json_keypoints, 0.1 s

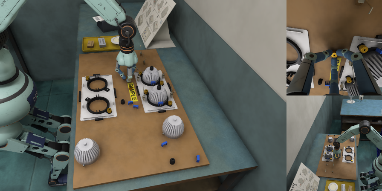R 492 -52 32, -1 0 -100, 92 -40 0, 13, tips 0 -14 146, 13 7 146, -13 8 146. Base. Camera 377 -807 637, 19 70 -69, 98 -22 4
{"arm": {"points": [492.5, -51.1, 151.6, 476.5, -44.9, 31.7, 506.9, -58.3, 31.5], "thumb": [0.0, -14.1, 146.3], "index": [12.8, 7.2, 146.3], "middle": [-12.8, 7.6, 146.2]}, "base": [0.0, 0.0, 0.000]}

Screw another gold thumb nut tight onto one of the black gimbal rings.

{"arm": {"points": [492.5, -51.1, 158.6, 482.4, -47.6, 38.7, 500.9, -55.7, 38.6], "thumb": [0.0, -9.0, 144.2], "index": [6.7, 3.8, 143.2], "middle": [-6.5, 4.2, 143.2]}, "base": [-0.1, -0.1, 0.000]}
